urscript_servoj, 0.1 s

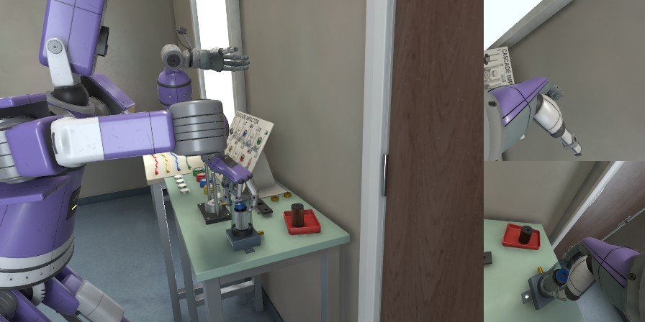R joints 119 3 -102 106 64 -105 136, 441 57 115, 0 0 -100, 83 -55 0, 52, tips 15 13 125, 25 80 126, 6 80 126, -10 43 56. L joints 68 49 22 132 35 -98 123, 483 400 498, 94 -33 3, -32 -90 28, 96, tips 15 12 123, 21 -106 124, 4 -106 125, -13 -107 122. Torso joints 419. Base. Camera 442 -757 473, 1 96 -28, 100 -4 -8
servoj([2.0847, 0.0496, -1.7748, 1.8506, 1.1086, -1.8365, 2.3706]) # right
rq_move(117) # right
set_thumb([0.015, 0.013, 0.125]) # right
set_index([0.025, 0.080, 0.126]) # right
set_middle([0.006, 0.080, 0.126]) # right
set_ring([-0.010, 0.043, 0.056]) # right
servoj([1.1834, 0.8467, 0.3898, 2.2989, 0.6099, -1.7019, 2.1538]) # left
rq_move(0) # left
set_thumb([0.015, 0.012, 0.123]) # left
set_index([0.021, -0.106, 0.124]) # left
set_middle([0.004, -0.106, 0.125]) # left
set_ring([-0.013, -0.107, 0.122]) # left
set_torso([0.419])
set_base([0.000, 0.000, 0.0000])

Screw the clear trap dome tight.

servoj([2.0842, 0.0489, -1.7718, 1.8467, 1.1121, -1.8332, 2.3568]) # right
rq_move(112) # right
set_thumb([0.015, 0.012, 0.125]) # right
set_index([0.025, 0.082, 0.126]) # right
set_middle([0.006, 0.082, 0.126]) # right
